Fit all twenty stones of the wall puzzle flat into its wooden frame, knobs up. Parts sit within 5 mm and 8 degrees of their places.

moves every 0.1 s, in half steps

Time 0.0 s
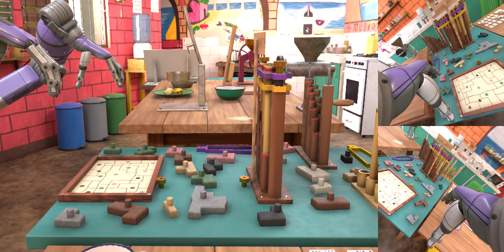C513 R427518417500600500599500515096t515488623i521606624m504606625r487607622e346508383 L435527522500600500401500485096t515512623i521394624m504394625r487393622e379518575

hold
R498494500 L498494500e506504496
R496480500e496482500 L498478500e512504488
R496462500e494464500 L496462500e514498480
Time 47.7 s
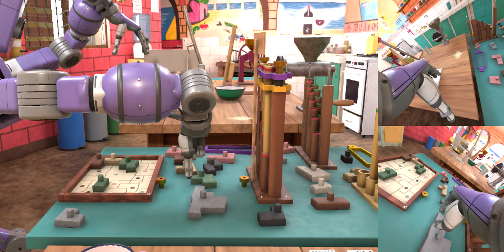C513 R500570457499600500499500600014t515526624i515567625m506544574r490540566e433522427 L449506586500600500412500453096t515512623i521394624m504394625r487393622e383507610

R550510456498544498500
R536518468500532498500
R520518482500518498500
R508510492
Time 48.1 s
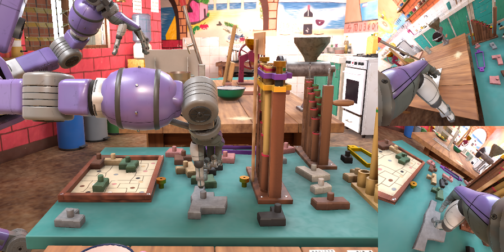C513 R509573450499600501524500597014t515526624i515567625m506544574r490540566e434523429 L449506586500600500412500453096t515512623i521394624m504394625r487393622e383507610

R502502500498502498500
hold
hold
R500500500
R500506500
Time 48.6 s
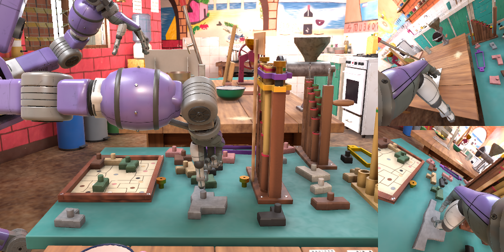C513 R509573450500600500524500597014t515526624i515567625m506544574r490540566e434523428 L449506586500600500412500453096t515512623i521394624m504394625r487393622e383507610

R498514500
R498522500
R500528500
R500528500
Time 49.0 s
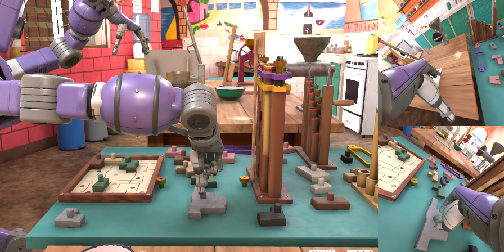C513 R509577450500600500524500597014t515526624i515567625m506544574r490540566e434524428 L449506586500600500412500453096t515512623i521394624m504394625r487393622e383507610

R500522500
R500512500
hold
R500502500
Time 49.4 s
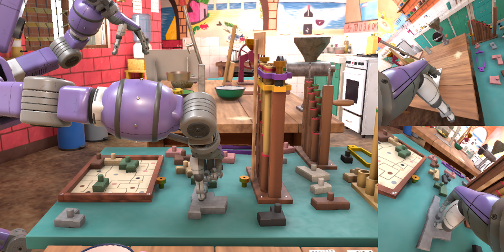C513 R509581450500600500524500597014t515526624i515567625m506544574r490540566e434525428 L449506586500600500412500453096t515512623i521394624m504394625r487393622e383507610

Rt500503500i500498500
Rt500506500i500496500
hold
Rt500505500i500496500
Rt500504500i500496500
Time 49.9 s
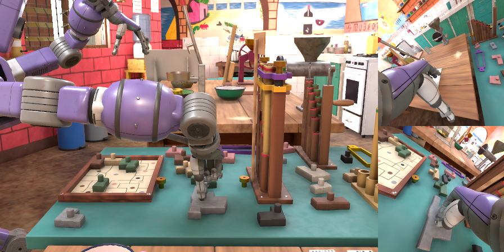C513 R509581450500600500524500597007t515531624i516564625m506544574r490540566e434525428 L449506586500600500412500453096t515512623i521394624m504394625r487393622e383507610

Rt499504500i500496500
Rt499504500i500496500
Rt499500500i500499500
Rt501510497i501491497m500500499r500500499
Rt502520492i503481492m500500497r500500497
Rt503527488i505475488
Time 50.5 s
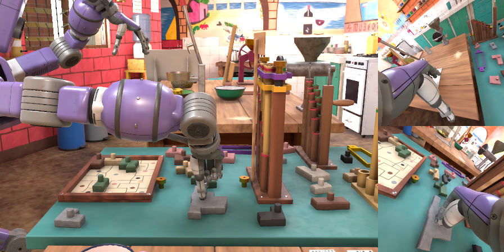C513 R509581450500600500524500597001t515535624i516559625m506544573r490540565e434525428 L449506586500600500412500453096t515512623i521394624m504394625r487393622e383507610

Ri505476489m500500497r500500497
Ri505476489m500500497r500500497
Rt503525489m500500497
Rm500500497r500500497
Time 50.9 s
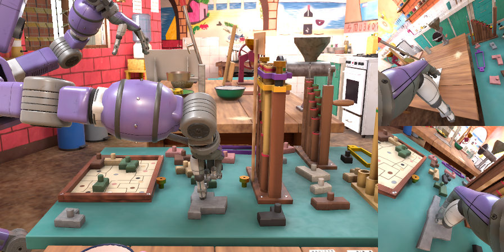C513 R509581450500600500524500597001t515536624i516559625m506544569r490541561e434525428 L449506586500600500412500453096t515512623i521394624m504394625r487393622e383507610

R500494500
R500474500m500500497r500501497
R496450504
R476430522
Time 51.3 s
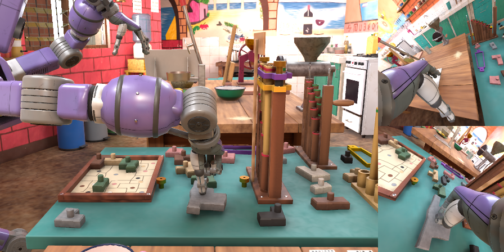C513 R508576450500600500524500597001t515536624i516559625m506544566r490541558e433524427 L449506586500600500412500453096t515512623i521394624m504394625r487393622e383507610

R452426542500498500500m500500497r500501498
R426446562
R410474575500498500500
R399494583502496500500
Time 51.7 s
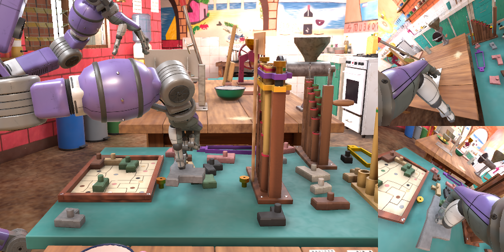C513 R494566461500600499524501597001t515536624i516559625m506544563r490542556e422524416 L449506586500600500412500453096t515512623i521394624m504394625r487393622e383507610

R399496585
R397496585502496502500
R395496587
R395498587
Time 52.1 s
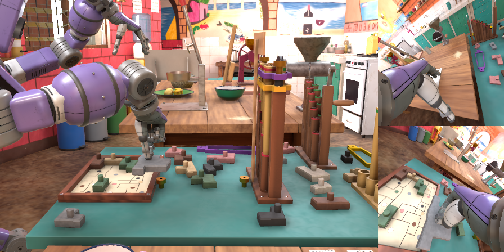C513 R472566479500600500521500598001t515536624i516559625m506544563r490542556e413531410 L449506586500600500412500453096t515512623i521394624m504394625r487393622e383507610

R397500585500496500500
R406506577
R416514569502496502500
R446526546
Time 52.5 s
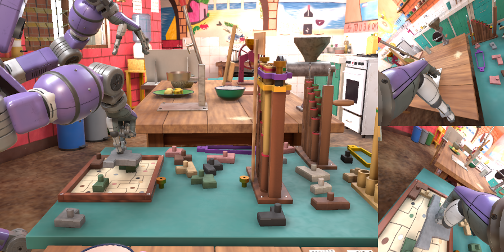C513 R452568495501600500519500598001t515536624i516559625m506544563r490542556e412532409 L449506586500600500412500453096t515512623i521394624m504394625r487393622e383507610

R474534522e500498498
R494524504e498498498
Re500498498
hold
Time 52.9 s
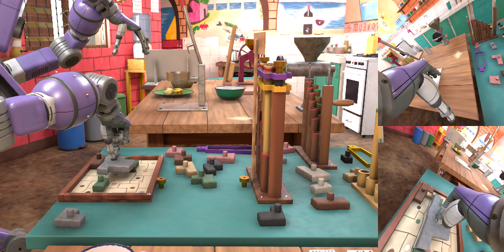C513 R449573497500600500519500598001t515536624i516559625m506544563r490542556e411532409 L449506586500600500412500453096t515512623i521394624m504394625r487393622e383507611

hold
R500498500
R500500500498500496500
R500502500498500494500
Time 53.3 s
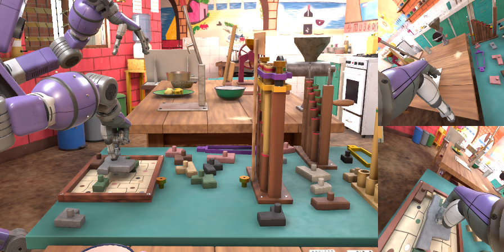C513 R449573497501600500519500598001t515536624i516559625m506544563r490542556e411532409 L449506586500600500412500453096t515512623i521394624m504394625r487393622e383507610

R498504502
R498508500
R500510500
R500510500
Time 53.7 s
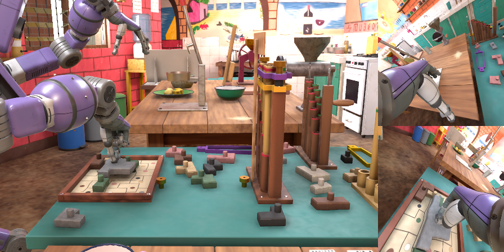C513 R449575497503600500519500598001t515536624i516559625m506544563r490542556e411533408 L449506586500600500412500453096t515512623i521394624m504394625r487393622e383507610

R500508500
R498508500
R498508500
R500508500
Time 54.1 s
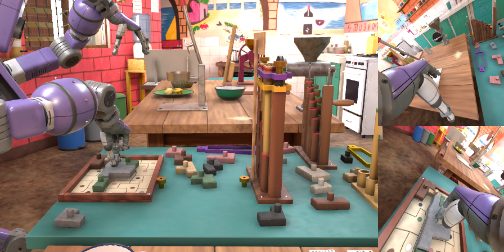C513 R449578497502600500519500598001t515536624i516559625m506544563r490542556e411533408 L449506586500600500412500453096t515512623i521394624m504394625r487393622e383507610

R500508500
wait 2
R500498500
hold
R500500500t502521492i503480492m500501499r500501500
Rt501508498i501492498m500501500
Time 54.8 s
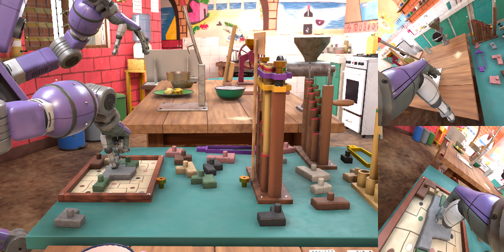C513 R449579497503600500519500598001t515536624i516559625m506545563r490542556e411533408 L449506586500600500412500453096t515512623i521394624m504394625r487393622e383507610

Rt500499500i500501500m500499500r500499500
Rt500499500i500501500m500499501r500499500
Rt500498500i500502500
Rt500498500i500502500
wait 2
Rt500498500m500501503r500499504
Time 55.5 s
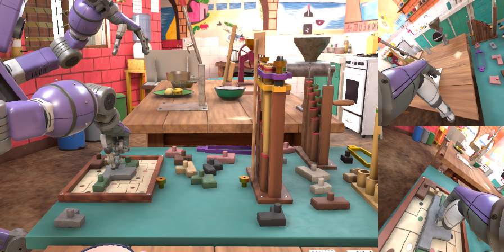C513 R449579497503600500519500598006t515532624i516563625m507544564r490542556e411533408 L449506586500600500412500453096t515512623i521394624m504394625r487393622e383507610

Rt500498500m500500504r500499505
Rt500498500r500500507
Rm500498505r500499506
Rm500499504r500499505
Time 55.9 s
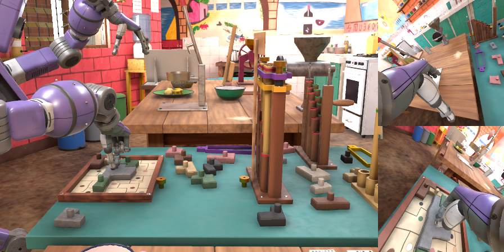C513 R449579497503600499519500598008t515530624i516563625m507544568r490541563e411533408 L449506586500600500412500453096t515512623i521394624m504394625r487393622e383507610

R500498500i499500500m500499504
R504480500
R512460502500502500500t500498500i500503500m500500502
R548454508500510500500t500496500i500504500m500500502
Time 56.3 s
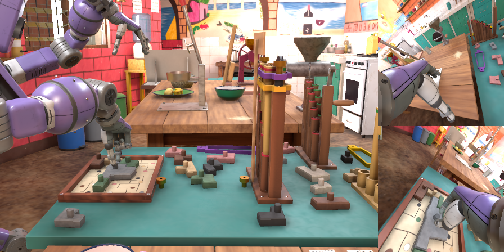C513 R450575497503600500519500598008t515530624i515564625m507543572r490540566e412532409 L449506586500600500412500453096t515512623i521394624m504394625r487393622e383507610

R586464513500516500500
R612480517500522502500m500501502
R626492519500524502500e566464550 Le502500500
R628500519500524500500
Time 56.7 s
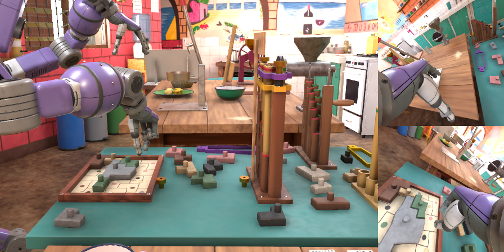C513 R471570501501600499533501594014t515526624i515567625m507543574r490540566e423524417 L449506586500600500412500453096t515512623i521394624m504394625r487393622e383507610

R630502521502524500500
R632500521502526500500
R630502519500526500500
R620504517500524498500
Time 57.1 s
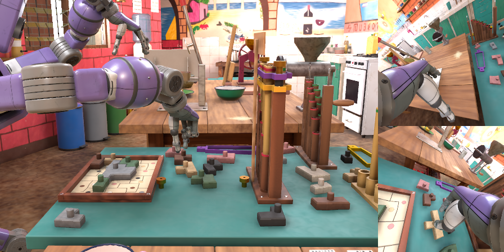C513 R499570506499600500549500587014t515526624i515568625m507544574r490540566e436518432 L449506586500600500412500453096t515512623i521394624m504394625r487393622e383507610

R604508515500520498500
R578514510500514498500
R550520506500510498500
R526518502
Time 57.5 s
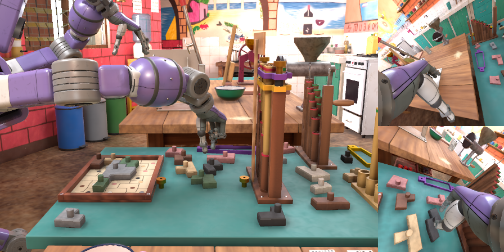C513 R515572509499600500559500581014t515526624i515568625m507544574r490540566e443518445 L449506586500600500412500453096t515512623i521394624m504394625r487393622e384507610

hold
hold
hold
R500510500
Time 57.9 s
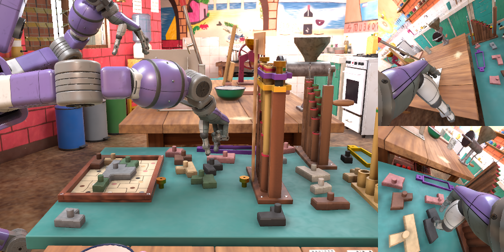C513 R517573509500600500559500581014t515526624i515568625m507544574r490540566e444519446 L449506586500600500412500453096t515512623i521394624m504394625r487393622e383507610

R500520500
R500526500
R500528500
R500524500
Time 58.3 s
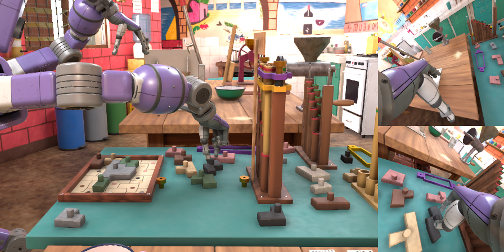C513 R517578509500600500559500581014t515526624i515568625m507544574r490540566e444520446 L449506586500600500412500453096t515512623i521394624m504394625r487393622e384507610

R500518500
R500508500
hold
hold
Rt500503500i500497500
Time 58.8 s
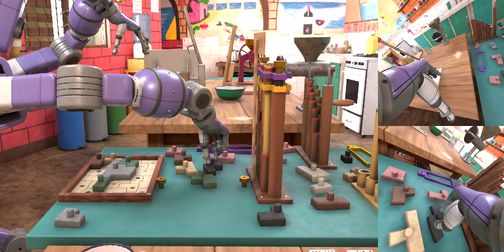C513 R517581509500600500559500581014t515526624i515568625m507544574r490540566e444521446 L449506586500600500412500453096t515512623i521394624m504394625r487393622e384507610

Rt500505500i500495500
Rt500505500i500495500
Rt500505500i500495500
Rt500504500i500495500
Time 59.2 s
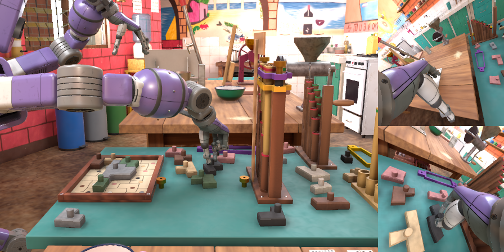C513 R517581509500600500559500581007t515531624i515562626m507544574r490540566e444521446 L449506586500600500412500453096t515512623i521394624m504394625r487393622e384507610

Rt500504500i501495500
Rt500499500i501494500
Rt500502499i500497499
Rt501508498i501492497m500500498r500500499
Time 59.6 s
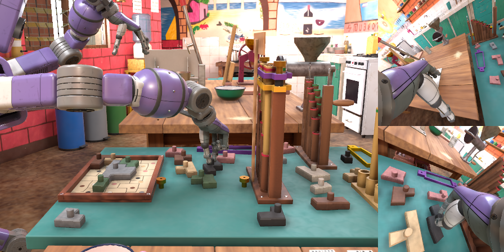C513 R517580509500600500559500581004t515532624i516558626m507544574r490540566e444521446 L449506586500600500412500453096t515512623i521394624m504394625r487393622e383507610

Rt502514496i502490496m500500497r500500497
Rt501514496i502489496
Rt501514496i502488496m500500497r500500497
Rm500500497r500500497
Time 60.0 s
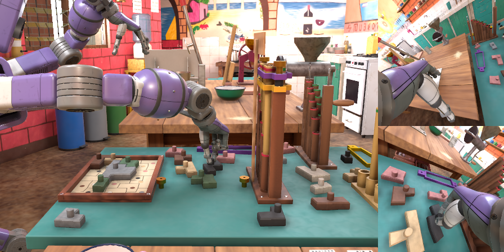C513 R517581509500600500559500581002t515534624i516558625m507544571r490540562e444521446 L449506586500600500412500453096t515512623i521394624m504394625r487393622e384507610

Rm500500497
Rm500500497r500500497
R500496500
R500476500m500500497r500501497
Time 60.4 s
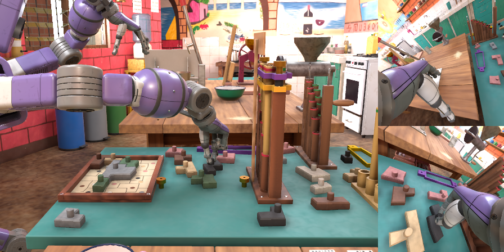C513 R517580509500600500559500581002t515534624i516559626m507544568r490540559e444521446 L449506586500600500412500453096t515512623i521394624m504394625r487393622e384507610

R498450500500498500500
R484430500500484500500m500500497
R466428498500466500500m500500497r500501499
R448452498500450500500
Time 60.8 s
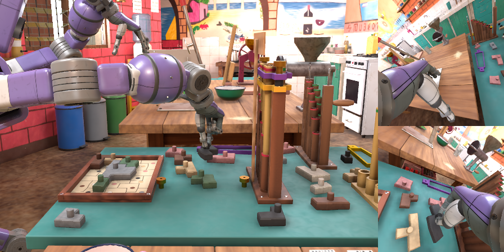C513 R512567508501600500545500589002t515534624i516559626m507544564r490542557e443518444 L449506586500600500412500453096t515512623i521394624m504394625r487393622e383507610

R438478500500438500500
R432496498500432502500m500501499r499501499
R434500498500432502500e500518494 Le500498500
R432500498500432502500
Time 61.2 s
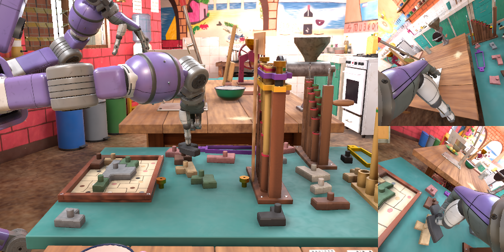C513 R500566508501600500505500600002t515534624i516559626m507545563r490543556e442520441 L449506586500600500412500453096t515512623i521394624m504394625r487393622e383507610

R432500498500432502500
R432498498500432502500
R432498500500432502500
R432500500500432502500
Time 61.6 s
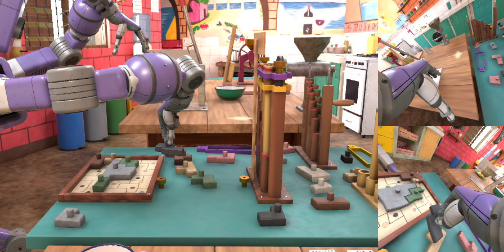C513 R484566507500600500451500587002t515534624i516559626m507545563r489543556e442521442 L449506586500600500412500453096t515512623i521394624m504394625r487393622e383507610

R434500500500432502500
R434500498500432500500
R430500498498430500500
R432498498498432502500
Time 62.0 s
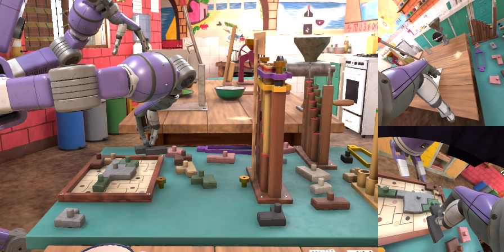C513 R469566506501600500415501552002t515534624i516559626m507545563r489543556e443520443 L449506586500600500412500453096t515512623i521394624m504394625r487393622e383507610

R432498498498432502500
R434498498500434502500e506504512
R434500498500432502500
R432500500500432500500
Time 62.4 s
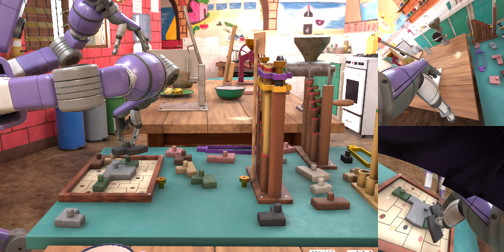C513 R456566505500600501400500506002t515534624i516559626m507545563r489543556e444520445 L449506586500600500412500453096t515512623i521394624m504394625r487393622e383507610

R434498500500434500500
R432498498498434500500e504480516 Le500502500
R436500498498434502500e502464520
R438506498500438502500e500456522
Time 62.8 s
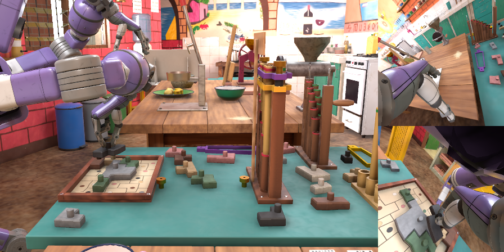C513 R443566505500600500407500463002t515534624i516559626m507545563r489543556e444516449 L449506586500600500412500453096t515512623i521394624m504394625r487393622e383507610

R448514498500448502500e502472520
R466526498500468502500t502512496e504496514
R486532500500486500500
R496524500
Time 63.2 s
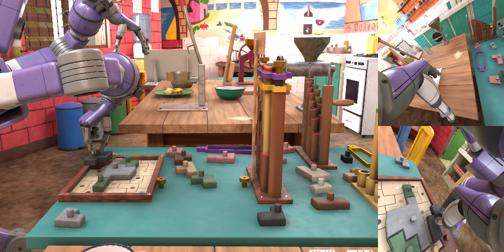C513 R435572504500600500420500440002t516534624i516559626m507545563r489543556e445514452 L449506586500600500412500453096t515512623i521394624m504394625r487393622e383507610

hold
hold
hold
R500500500
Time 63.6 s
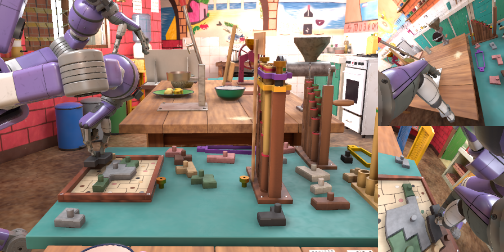C513 R435573504500600500420500440002t516534624i516559626m507545563r489543556e445514452 L449506586500600500412500453096t515512623i521394624m504394625r487393622e383507610

R500502500502496500500
R500504502502492500500
R500506502
R498510500
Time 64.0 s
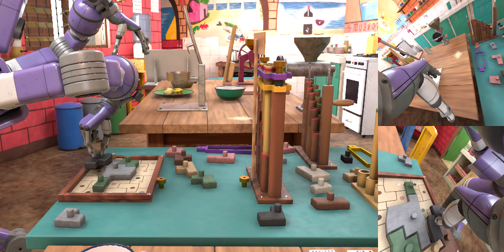C513 R435574505500600501422500437002t516534624i516559626m507545563r489543556e445514452 L449506586500600500412500453096t515512623i521394624m504394625r487393622e383507610

R498510500
R500510500
R500510500
R500510500
